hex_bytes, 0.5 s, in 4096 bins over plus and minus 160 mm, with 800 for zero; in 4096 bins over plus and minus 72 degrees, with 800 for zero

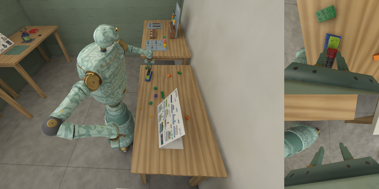R -196 909 356, 0 100 -1, 17 -1 -99, 50. L 60 1004 1323, 1 100 -1, 98 -1 -21, 31. Base. Camera 1087, -2 74 67, 100 3 0

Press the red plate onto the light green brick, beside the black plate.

8008008008008008008BA7FD7FD885800800800FFF7FF800801
